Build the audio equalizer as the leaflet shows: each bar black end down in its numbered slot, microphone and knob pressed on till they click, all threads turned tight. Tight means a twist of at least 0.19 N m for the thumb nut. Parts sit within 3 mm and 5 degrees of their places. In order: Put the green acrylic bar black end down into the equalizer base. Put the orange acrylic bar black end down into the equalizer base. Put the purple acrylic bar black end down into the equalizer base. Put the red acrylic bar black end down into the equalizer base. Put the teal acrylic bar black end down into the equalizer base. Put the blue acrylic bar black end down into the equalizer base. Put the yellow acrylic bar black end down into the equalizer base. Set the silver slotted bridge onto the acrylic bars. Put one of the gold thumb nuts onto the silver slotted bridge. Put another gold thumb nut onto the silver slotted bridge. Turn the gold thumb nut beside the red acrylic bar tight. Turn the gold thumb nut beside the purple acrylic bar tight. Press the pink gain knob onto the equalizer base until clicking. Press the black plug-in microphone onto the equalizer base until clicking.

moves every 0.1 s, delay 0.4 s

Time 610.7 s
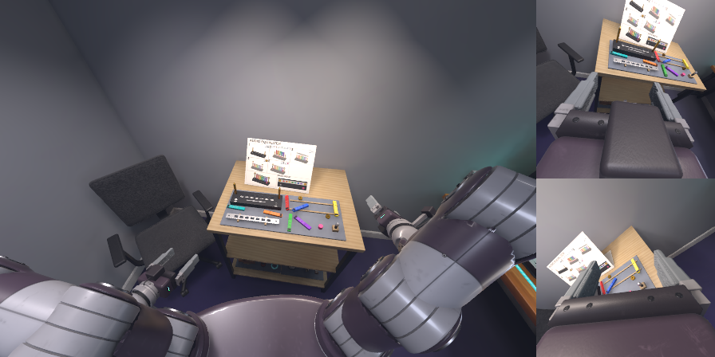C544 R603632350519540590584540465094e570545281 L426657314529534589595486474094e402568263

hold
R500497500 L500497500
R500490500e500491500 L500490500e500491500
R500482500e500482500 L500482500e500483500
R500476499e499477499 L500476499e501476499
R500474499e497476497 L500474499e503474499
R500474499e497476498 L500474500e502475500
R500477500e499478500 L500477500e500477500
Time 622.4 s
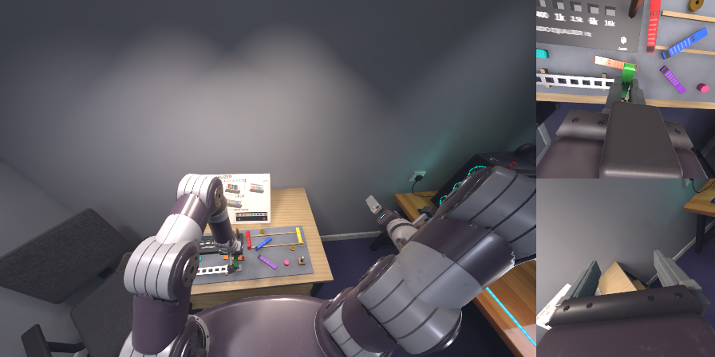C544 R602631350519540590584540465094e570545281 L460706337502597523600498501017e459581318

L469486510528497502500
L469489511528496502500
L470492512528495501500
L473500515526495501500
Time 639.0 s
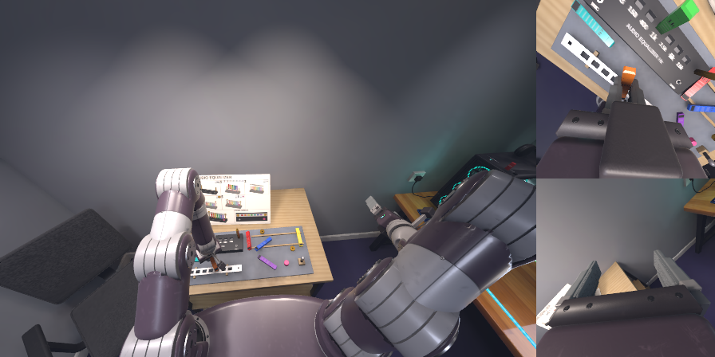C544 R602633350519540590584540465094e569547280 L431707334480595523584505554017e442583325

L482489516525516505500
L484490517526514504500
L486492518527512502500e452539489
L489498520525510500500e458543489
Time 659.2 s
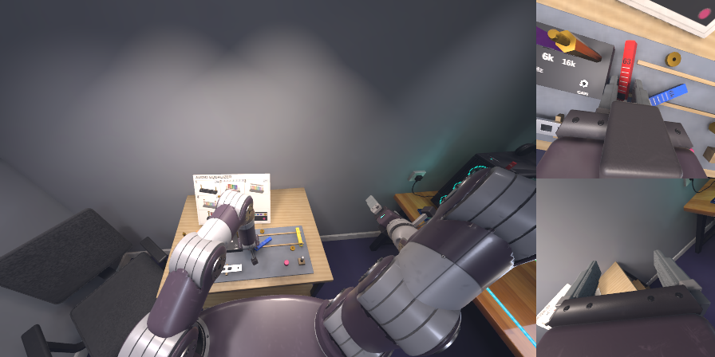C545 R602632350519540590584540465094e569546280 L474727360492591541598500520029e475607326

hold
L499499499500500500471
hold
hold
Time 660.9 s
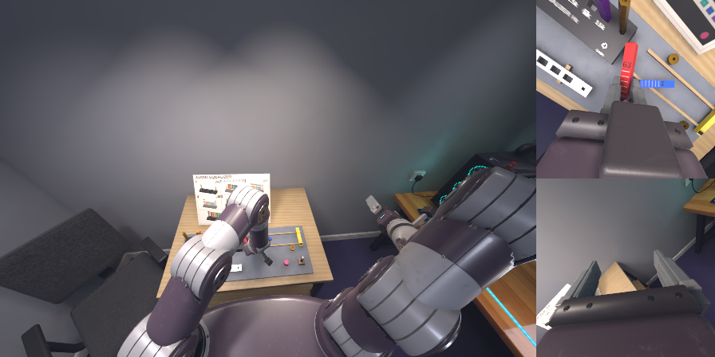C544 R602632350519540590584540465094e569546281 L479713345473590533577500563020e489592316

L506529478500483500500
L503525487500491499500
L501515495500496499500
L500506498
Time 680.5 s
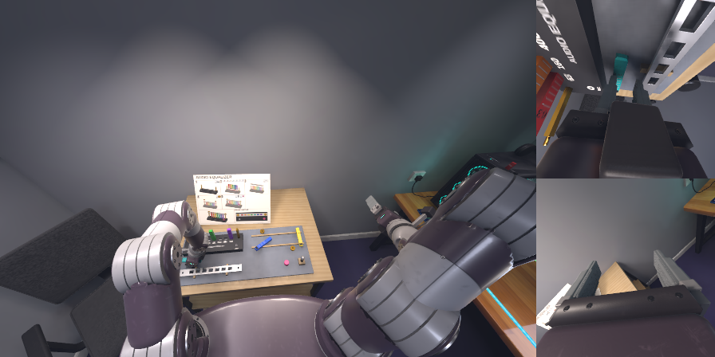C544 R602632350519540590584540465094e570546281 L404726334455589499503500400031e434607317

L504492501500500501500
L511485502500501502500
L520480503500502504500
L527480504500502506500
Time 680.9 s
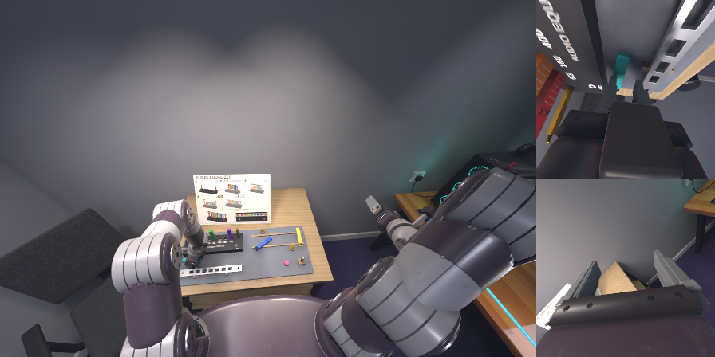C544 R602632350519540590584540465094e570546280 L404725334455589498503500400031e434606317

L530487504500502506500
L527496504500502505500
L516504503500502504500
L505508501
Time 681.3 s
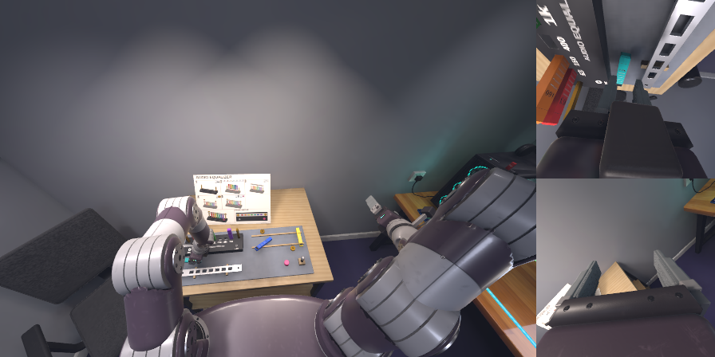C544 R602632350519540590584540464094e570546281 L412718336450587500501500400031e443600318

L499508499
L497505499
L498502499
L499500499500500500500
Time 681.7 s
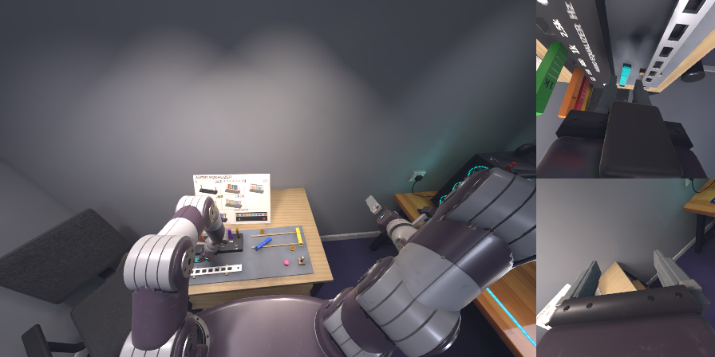C544 R602632350519540590584540464094e569546281 L419718337445584501499500400031e450602319

hold
hold
hold
L499500499
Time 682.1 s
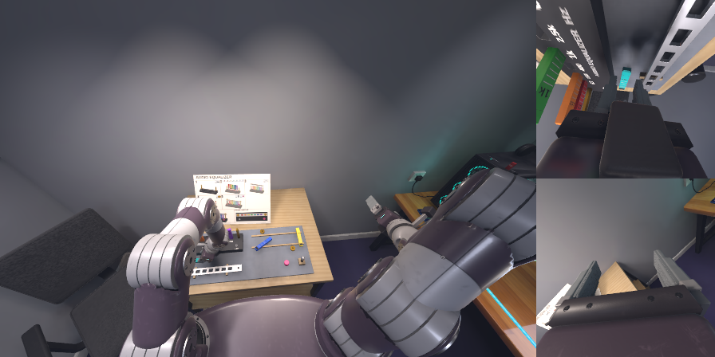C544 R602632350519540590584540465094e570546280 L419720338446584501499500400031e451604319

L499501499500500500493
L495506499500500499500
L491513498500500498500
L488517498
L489516499
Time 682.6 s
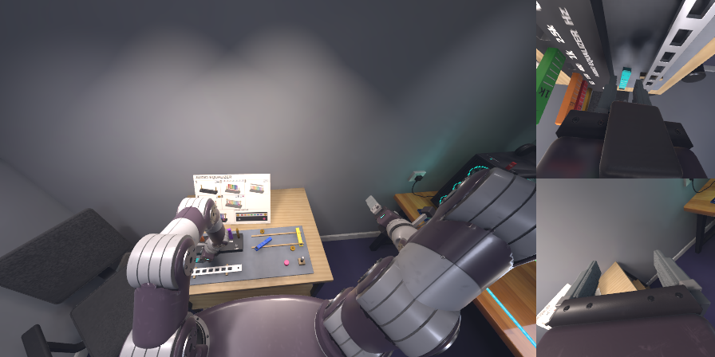C544 R602632350519540590584540465094e570546280 L419720338445584501499500400030e451604319

L492511499
L495506499
hold
hold
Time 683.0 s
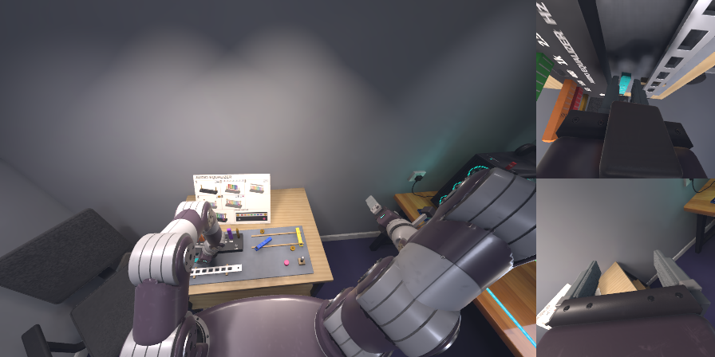C544 R602632350519540590584540465094e570546281 L415726337447585500499499400024e447609320

hold
L500500499500500500476
hold
hold
hold
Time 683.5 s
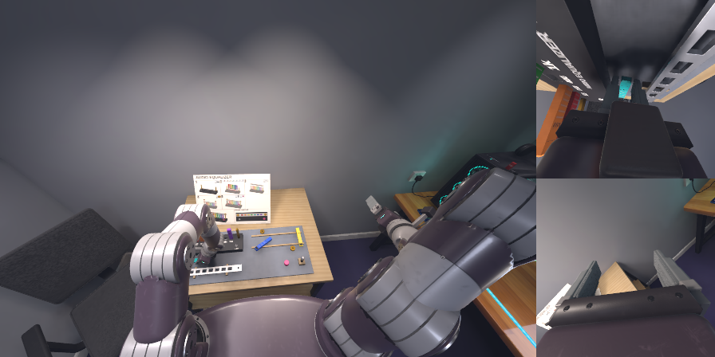C544 R602632350519540590584540465094e570546280 L413728337447585501499500400024e446612320

L499493499
L499481499
L503471494501496496500
L510467484501490491500
L515468479503484486500
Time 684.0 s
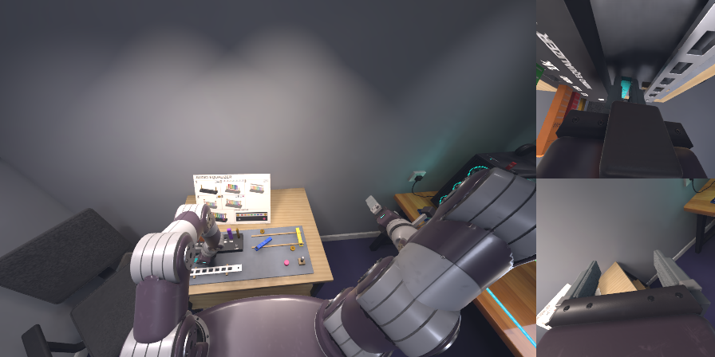C544 R602632350519540590584540465094e570546281 L413728337447585500499500400017e446611320

L518472480504480483500
L519477484505478481500
L519481489506477481500
L518483493508477482500
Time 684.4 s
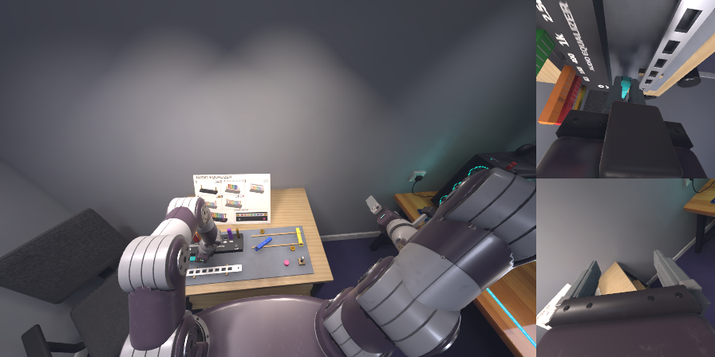C545 R602632350519540590584540465094e570546280 L415718335452588499505501400017e445600317

L518484496509478483500
L518485498510477483500
L517485501511477484500
L516486504513477485500
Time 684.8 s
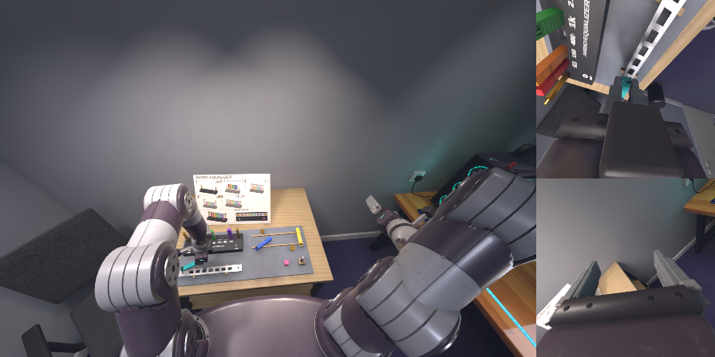C544 R602632350519540590584540465094e570546281 L423708329477597496535505406017e440584314

L514487506514478486500
L513487507514478487500
L512486510515478488500
L509486512517478489500
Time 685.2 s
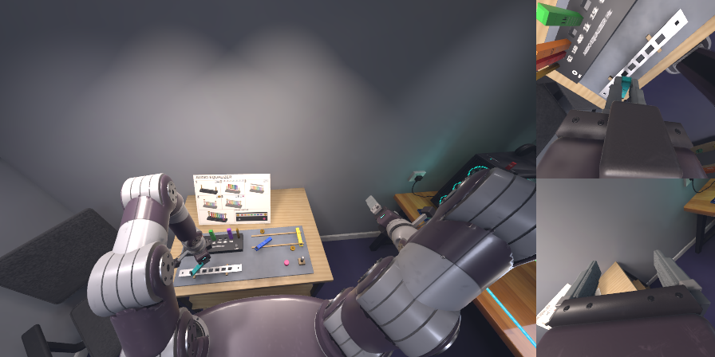C544 R602632350519540590584540465094e570546281 L432700329502600510568506427017e434574311

L507487514519478490500
L505488516520479491500
L503488518520479492500
L500490520521480494500
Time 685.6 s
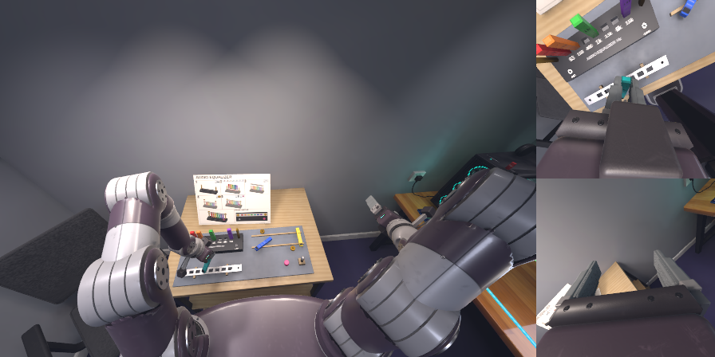C544 R602632350519540590584540465094e570546281 L437696332511595530586505449017e432572308

L497494522522481496500
L494502524522483497500
L493512528520485498500
L493517527515489499500
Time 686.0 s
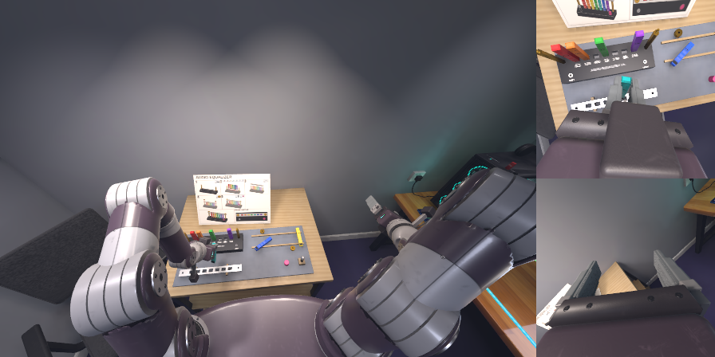C544 R602632350519540590584540465094e570546281 L439691339509581558598503479017e433574306

L495516522508494500500
L497511515
L499505507
L500502502
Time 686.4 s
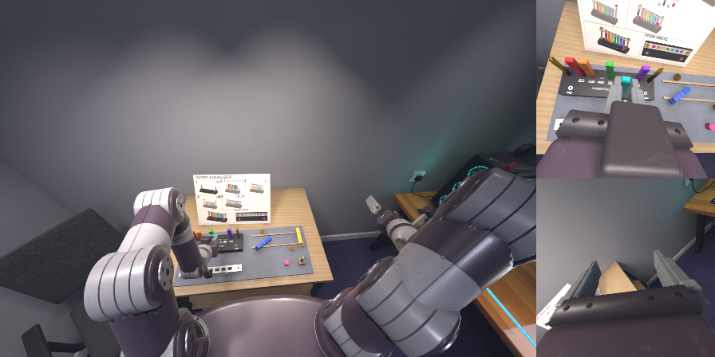C544 R602632350519540590584540465094e570546281 L437692350496560580600501505017e438588312

hold
L499500500
hold
hold
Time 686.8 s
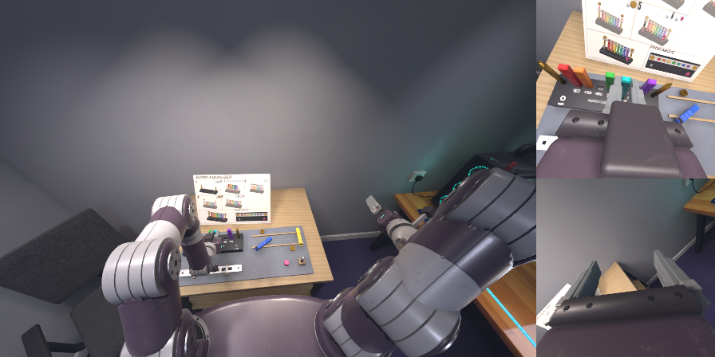C545 R602632350519540590584540465094e570546280 L436697357492554584600500510017e440597315

hold
hold
hold
hold
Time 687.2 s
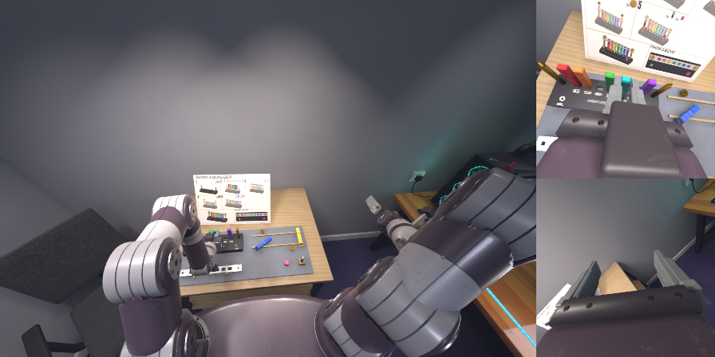C544 R602632350519540590584540465094e570546281 L436697358492554584600500510017e440597315

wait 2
L499499500501500500500
L498499502
L498499504501500500500
L499499504501500500500
L499500504
L499500504501500500500
L499500504
L499501503501500500500
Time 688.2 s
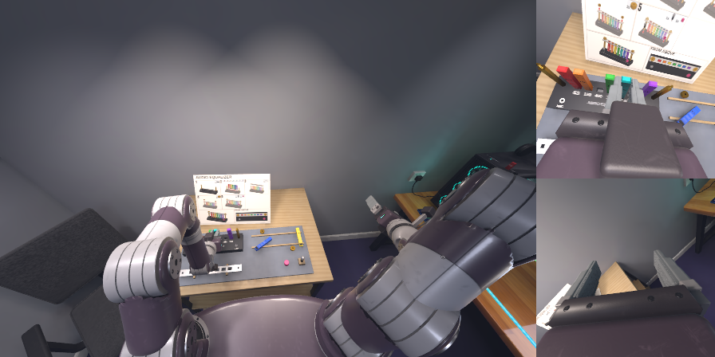C544 R602632350519540590584540465094e570546281 L436697359492553584600500510017e439597315

L499503501
L499504500
L499504499
L500504499
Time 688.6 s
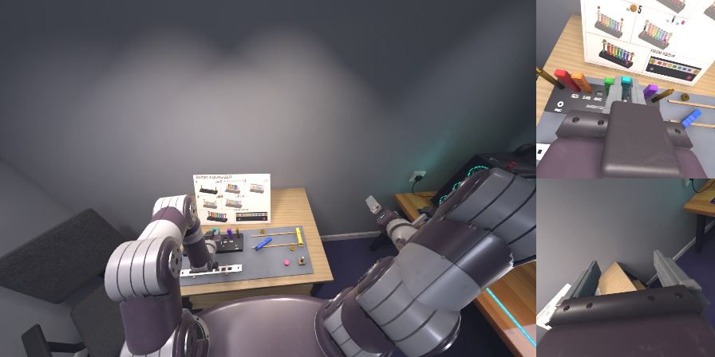C544 R602632350519540590584540465094e570546281 L435697361492553585600500510017e439598315

L500504499
L500505499
L499505499
L499504499
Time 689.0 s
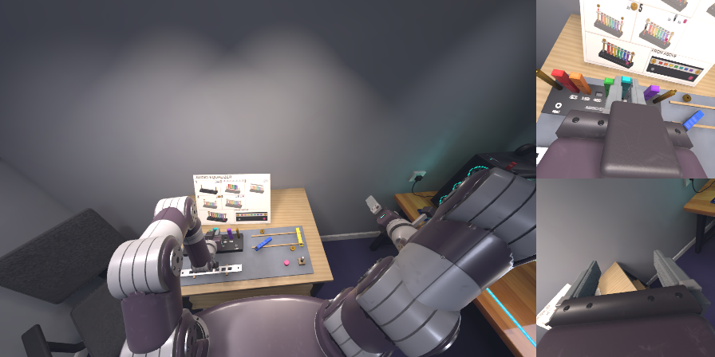C544 R602632350519540590584540465094e570546281 L435699362492552585600500510017e439600316

L500504499
L500504499
hold
L499500498
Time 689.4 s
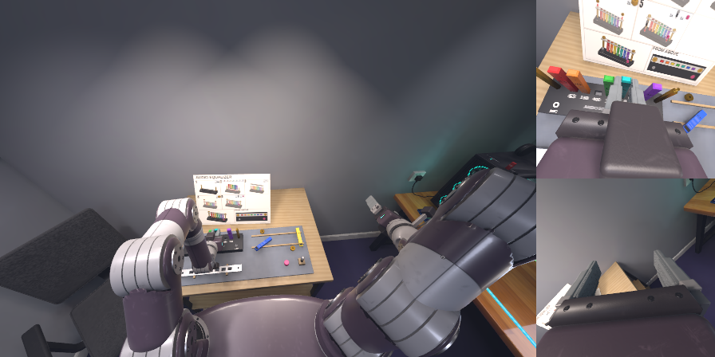C544 R602632350519540590584540465094e570546281 L435702362492552585600500510017e439603316

hold
hold
R499499499500500500460 L499500499500499500510
R499499499500500500460 L499500499500499500505
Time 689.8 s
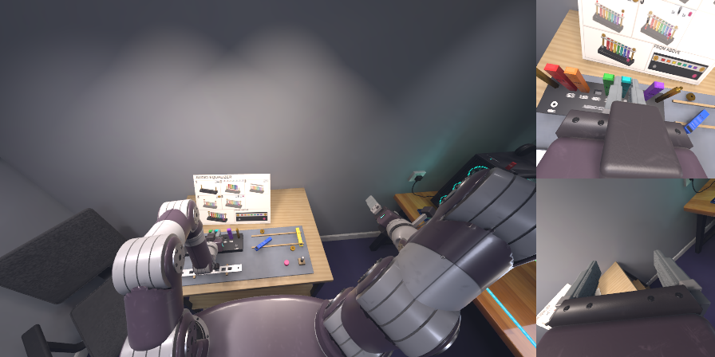C544 R602632350519540590584540465094e570546281 L435703362492552585600500510017e439604317

R499499499500500500460
R499499499500500500477 L500500499
hold
R500499498
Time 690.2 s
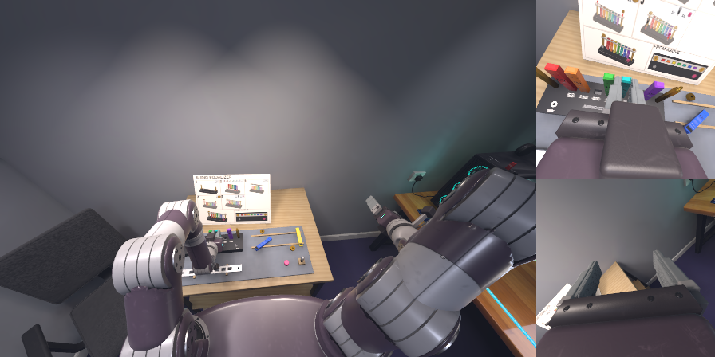C544 R602632350519540590584540465061e570546281 L435703362491552585599500510027e439605317

R499499500500499500500 L500498497
R494499510501494498500 L500495489
R487499522502487497500 L498492478499500500500
R478501533502480496500 L487491469495498501500
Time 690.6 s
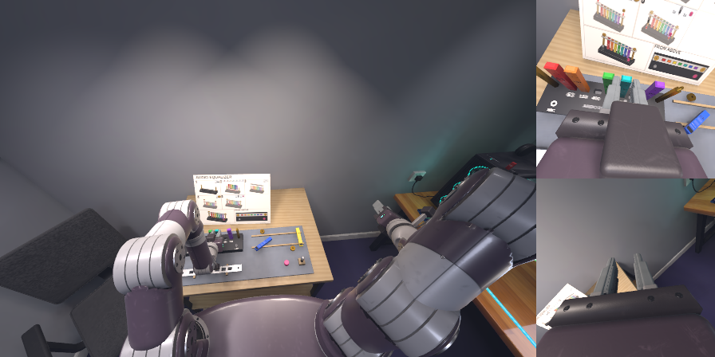C544 R602632350519540590584540464031e570546281 L435704362491552585599500511022e440605317

R470504540502475495500 L475490464491496501500
R464507541502473494500 L466490460488494501500
R460508539502473494500 L462489457486493501500
R457510535502472494500 L460488456485492501500
